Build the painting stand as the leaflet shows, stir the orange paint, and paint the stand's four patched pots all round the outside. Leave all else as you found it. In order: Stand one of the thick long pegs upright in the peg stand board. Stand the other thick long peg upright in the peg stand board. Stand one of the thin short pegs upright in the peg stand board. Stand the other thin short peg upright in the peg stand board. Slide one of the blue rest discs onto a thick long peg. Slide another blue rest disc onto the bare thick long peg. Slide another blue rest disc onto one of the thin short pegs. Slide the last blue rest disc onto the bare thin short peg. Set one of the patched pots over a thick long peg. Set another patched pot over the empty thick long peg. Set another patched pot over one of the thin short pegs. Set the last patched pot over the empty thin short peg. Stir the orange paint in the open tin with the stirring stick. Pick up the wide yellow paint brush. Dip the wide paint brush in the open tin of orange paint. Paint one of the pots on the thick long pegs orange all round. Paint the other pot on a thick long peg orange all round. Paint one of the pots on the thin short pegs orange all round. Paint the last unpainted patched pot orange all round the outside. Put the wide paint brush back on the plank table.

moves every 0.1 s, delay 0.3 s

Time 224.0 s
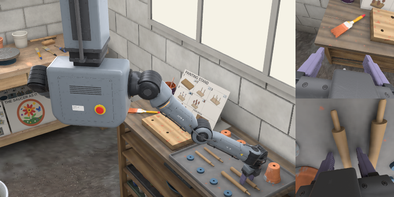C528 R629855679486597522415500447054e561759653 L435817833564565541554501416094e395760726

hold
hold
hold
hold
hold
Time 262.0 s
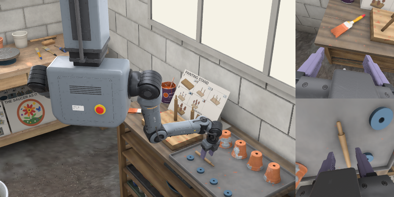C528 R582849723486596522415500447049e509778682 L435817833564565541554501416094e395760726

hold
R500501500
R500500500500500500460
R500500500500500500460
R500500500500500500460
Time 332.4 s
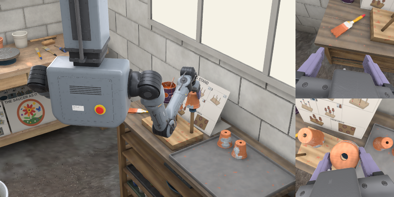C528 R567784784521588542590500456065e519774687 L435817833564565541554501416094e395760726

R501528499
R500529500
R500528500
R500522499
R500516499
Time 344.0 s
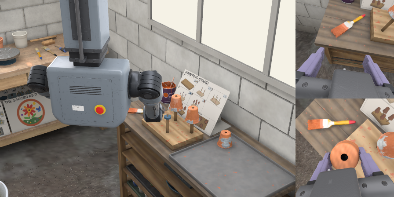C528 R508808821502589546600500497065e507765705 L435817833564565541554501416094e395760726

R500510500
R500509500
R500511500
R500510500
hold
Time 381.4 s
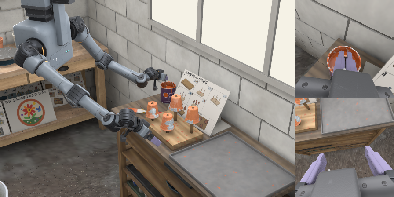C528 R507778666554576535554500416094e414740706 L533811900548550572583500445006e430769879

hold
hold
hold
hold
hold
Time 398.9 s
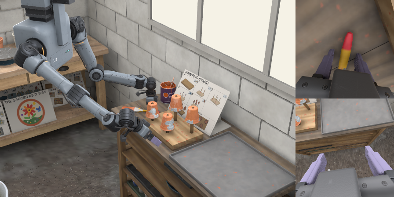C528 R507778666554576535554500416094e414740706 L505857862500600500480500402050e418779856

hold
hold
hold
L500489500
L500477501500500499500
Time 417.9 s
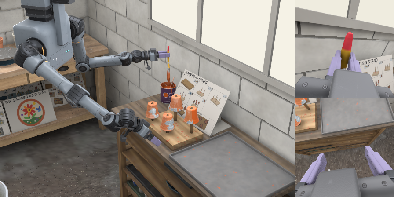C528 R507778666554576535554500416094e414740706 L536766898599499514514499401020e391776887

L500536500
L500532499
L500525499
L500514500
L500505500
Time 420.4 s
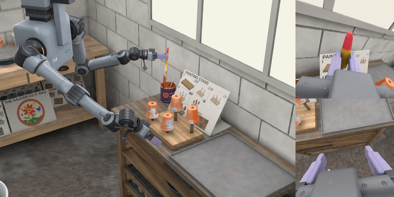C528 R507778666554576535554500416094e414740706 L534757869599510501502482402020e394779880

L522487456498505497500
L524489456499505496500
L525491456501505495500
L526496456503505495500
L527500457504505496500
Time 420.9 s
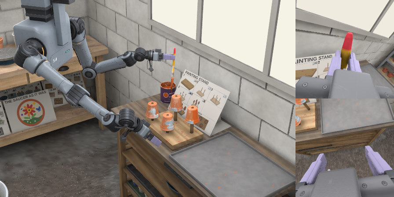C528 R507778666554576535554500416094e414740706 L545748844599505490491476403020e408780869

L527506458506505496500
L525513460508505497500
L522523462510506499500
L518532467512507500500
L511541479509505501500
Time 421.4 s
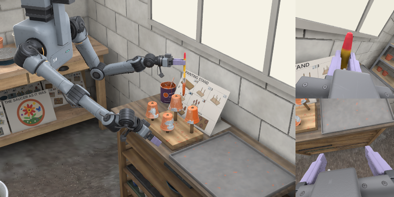C528 R507778666554576535554500416094e414740706 L559747819598497481480484403020e424776858

L504547490504502501500
L500548496
L500542496
L503527483
L506511471
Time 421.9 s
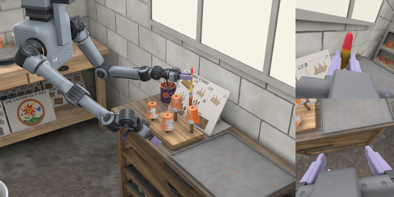C528 R507778666554576535554500416094e414740706 L567766804596500472472499404020e431773853

L505491478
L502477491
L501471496
L502468493
L502467492
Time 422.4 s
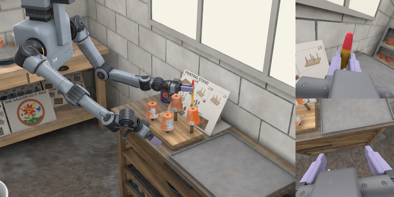C528 R507778666554576535554500416094e414740706 L569776795596500472472499404020e433772846

L500472497
L495497512
L489524526
L484542522500501500500
L486543507
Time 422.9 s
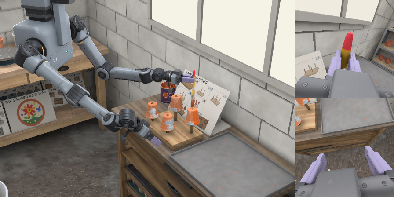C528 R507778666554576535554500416094e414740706 L569760793596501472472500404020e434771845

L499530490
L511514480
L512492483
L505477492
L502470496
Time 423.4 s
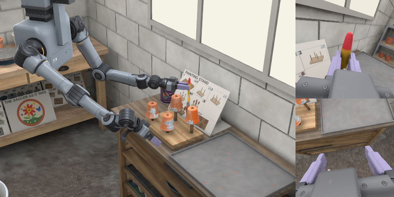C528 R506778666554576535554500416094e414740706 L564778798596501471471499404020e428774849

L504468494
L505468493
L502472496
L491492505
L481515512
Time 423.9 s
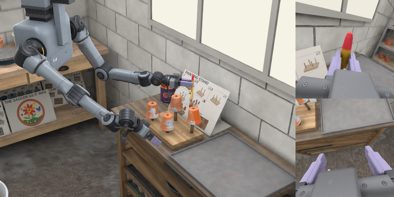C528 R507778666554576535554500416094e414740706 L568767793596502471471500404020e433772845

L476530507
L478531495
L483528482
L490525475
L507519479
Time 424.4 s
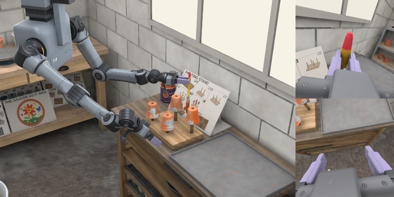C528 R507778666554576535554500416094e414740706 L561767795596501471471499404020e427775848

L522511487
L519497496
L507486499
L503480499
L506476498
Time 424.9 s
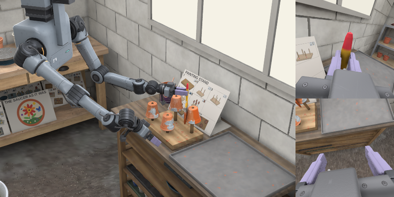C528 R507778666554576535554500416094e414740706 L561779785596500471471499404020e428774841

L507474498
L506474499
L505474499
L502476498e506497501
L489494493e494504501
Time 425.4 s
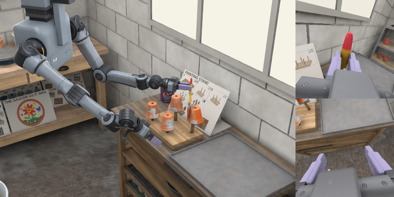C528 R507778666554576535554500416094e414740706 L565768784596501471471499404020e431772840

L476514488e481510498
L472527483e478511495
L478528481
L490529477
L499528475
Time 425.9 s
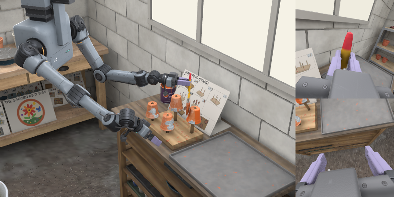C528 R507778666554576535554500416094e414740706 L560763781596501471471499404020e429773840

L502517484
L501506495
hold
hold
L500499500
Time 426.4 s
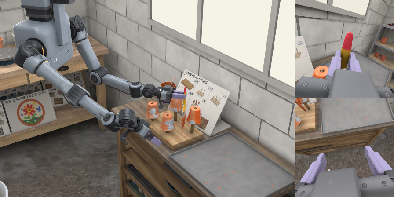C528 R507778666554576535554500416094e414740706 L555777770596500471471499404020e426773833

hold
hold
hold
hold
hold
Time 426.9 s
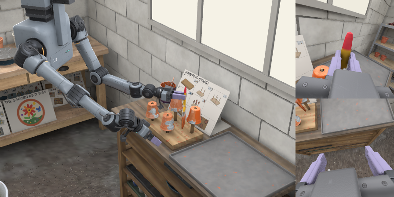C528 R507778666554576535554500416094e414740706 L555777770596501471471499404020e426773833

hold
hold
hold
hold
hold
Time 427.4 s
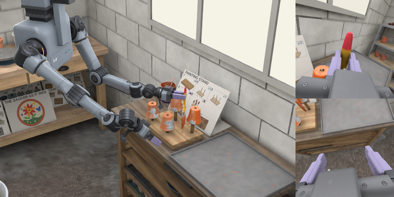C528 R507778666554576535554500416094e414740706 L555777770596501471471499404020e426773833

hold
hold
hold
hold
L513504508
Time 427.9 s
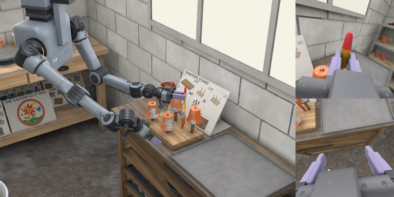C528 R507778666554576535554500416094e414740706 L555777770596501471471499404020e426773833

L524505515
L520491513
L509477506
L504471503
L506468504
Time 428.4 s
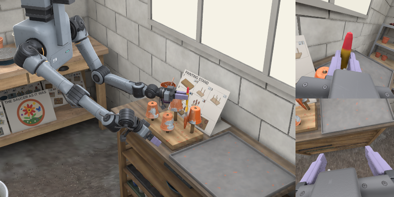C528 R507778666554576535554500416094e414740706 L560778773596501471471499404020e430771834

L507467504
L503472501
L490496490
L478522479
L483541476
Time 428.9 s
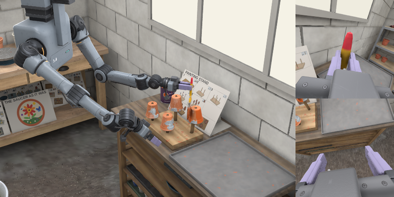C528 R507778666554576535554500416094e414740706 L564763776596502471471499404020e433770835

L497544483
L510531502
L514514517
L511493517
L505478508
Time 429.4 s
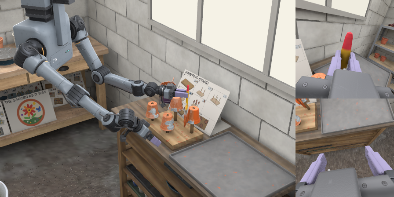C528 R507778666554576535554500416094e414740706 L558775768596500471471499404020e429771830

L504470505
L505468506
L505468506
L502473502
L495496487
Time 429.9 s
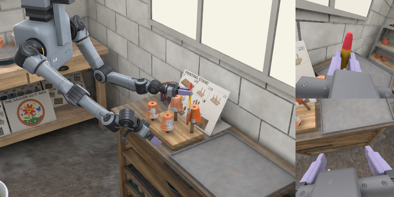C528 R507778666554576535554500416094e414740706 L563770773596501471471499404020e432770834

L490522473
L497540472
L509543484
L512530504
L507514519
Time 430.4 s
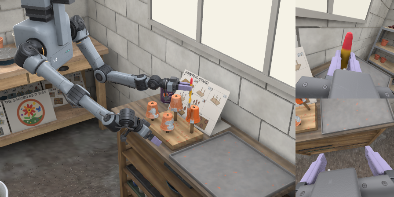C528 R507778666554576535554500416094e414740706 L562765769596501471471499404020e432769831

L503494518
L502478509
L502469505
L502468507
L502469507
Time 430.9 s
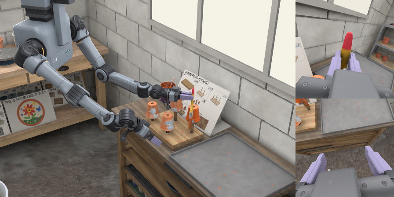C528 R507778666554576535554500416094e414740706 L566777771596501471471499404020e435767830

L502473503
L502496487
L502523473
L505540474
L510542487
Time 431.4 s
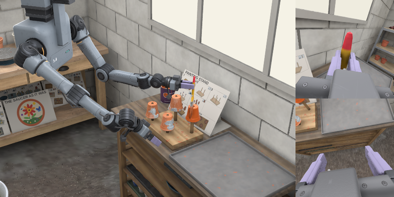C528 R507778666554576535554500416094e414740706 L567760773596501471471499404020e436768833

L508527496
hold
L500501499
hold
hold
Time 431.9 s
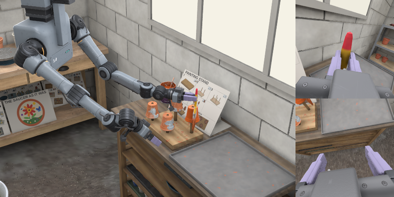C528 R507778666554576535554500416094e414740706 L570777764596500471471499404020e440761824

L497503513
L495505525
L496494520
L499477509
L500469505
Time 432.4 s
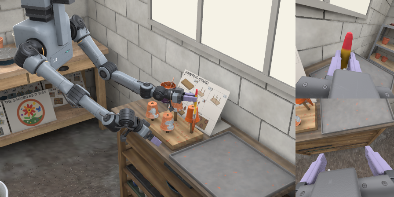C528 R507778666554576535554500416094e414740706 L570777766596501471471499404020e440762825

L499470508e500503511
L499469508
L500468503
L502471492
L504473483
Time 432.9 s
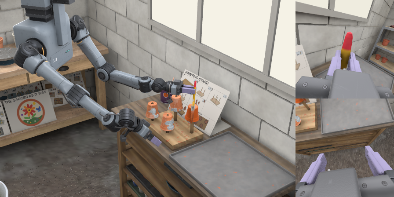C528 R507778666554576535554500416094e414740706 L568767773596501471471499404020e437766832

L504473485501498501500
L502475496500496503500
L495483519500496502500
L489491542500497502500
L485497553501497501500
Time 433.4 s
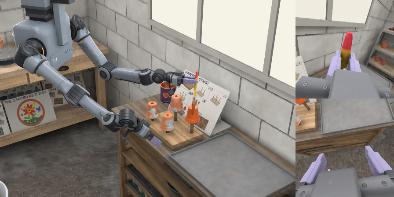C528 R507778666554576535554500416094e414740706 L569751769596502472472500404020e440763829

L485496552501498500500
L486498551500498500500
L486499552500498500500
L485500552500497500500
L485501552500497500500
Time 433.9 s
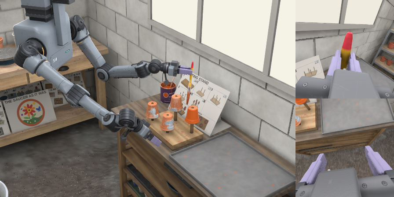C528 R507778666554576535554500416094e414740706 L564745790597505478478499402020e434770840

L485502551500498500500
L485503551501498500500
L485503552501497500500
L486504552500496500500
L486506552500496500500
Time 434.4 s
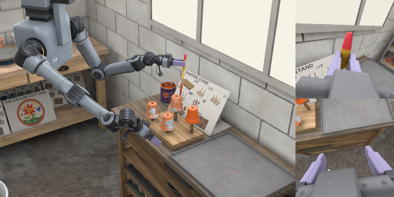C528 R507778666554576535554500416094e414740706 L556745819598506483483499401020e424776858

L485507551500496499500
L485507551500496499500
L486509551500496500500
L486511552500495499500
L485513551500494499500
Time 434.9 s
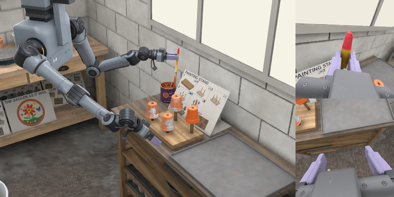C528 R507778666554576535554500416094e414740706 L548748848599506490490500401020e411778873

L485515550500493499500
L486517550500493499500
L487521549500492499500
L487524547500491498500
L488528543500489498500
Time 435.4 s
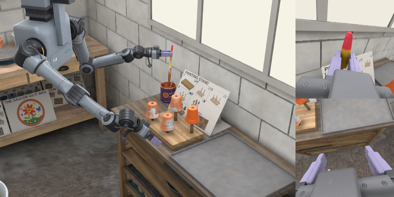C528 R507778666554576535554500416094e414740706 L540755876600504500500500400020e399777884

L490532537500489498500
L493535524500492499500
L497536511
L499537503
L500536500500499500500
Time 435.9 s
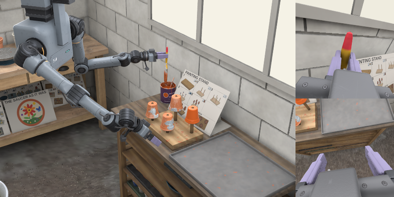C528 R507778666554576535554500416094e414740706 L534769901599501517517500401020e390778883

L500533499
L500526499
L500514500
hold
L500500500
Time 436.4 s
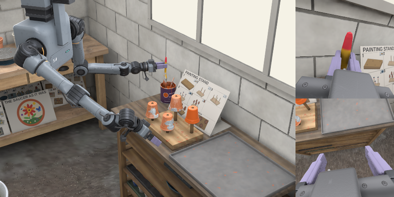C528 R507778666554576535554500416094e414740706 L533789904598501521521500402020e390779879

hold
hold
hold
hold
hold
